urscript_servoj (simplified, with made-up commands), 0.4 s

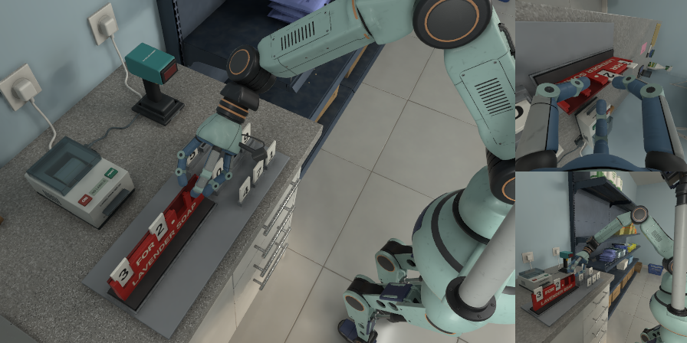R joints -28 28 94 62 52 -85, 417 442 144, -14 77 -62, 38 62 69, 39, tips 0 -28 147, 24 14 146, -24 14 147. Torso joints 269. Base. Camera 37 693 831, 38 -43 -82, -73 -68 2
servoj([-0.4944, 0.4862, 1.6377, 1.0875, 0.9147, -1.4757])
rq_move(184)
set_thumb([0.000, -0.028, 0.147])
set_index([0.024, 0.014, 0.146])
set_middle([-0.024, 0.014, 0.147])
set_torso([0.269])
set_base([0.000, 0.000, 0.0000])

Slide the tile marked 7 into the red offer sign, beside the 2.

servoj([-0.3370, 0.4092, 1.7940, 1.0577, 0.9980, -1.6354])
set_thumb([0.000, -0.027, 0.147])
set_index([0.025, 0.014, 0.146])
